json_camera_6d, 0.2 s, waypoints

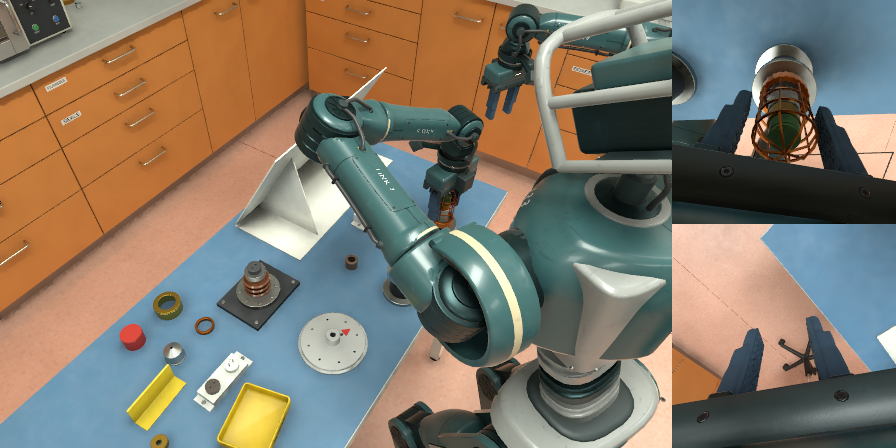R 380 -264 1177, 0 69 73, -88 34 -32, 41. L 230 -36 1079, 0 69 72, 75 -48 45, 58. Base. Camera 868, 0 -69 -72
{"right": {"position": [0.380, -0.264, 1.177], "rotation": [0.467, 0.642, -0.608, -0.884, 0.340, -0.320], "gripper": 0.041}, "left": {"position": [0.230, -0.036, 1.079], "rotation": [-0.658, -0.546, 0.518, 0.753, -0.476, 0.455], "gripper": 0.058}, "base": [0.000, 0.000, 0.000]}

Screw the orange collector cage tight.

{"right": {"position": [0.380, -0.264, 1.177], "rotation": [0.467, 0.642, -0.608, -0.884, 0.340, -0.320], "gripper": 0.041}, "left": {"position": [0.230, -0.036, 1.079], "rotation": [-0.652, -0.550, 0.522, 0.758, -0.471, 0.450], "gripper": 0.053}, "base": [0.000, 0.000, 0.000]}
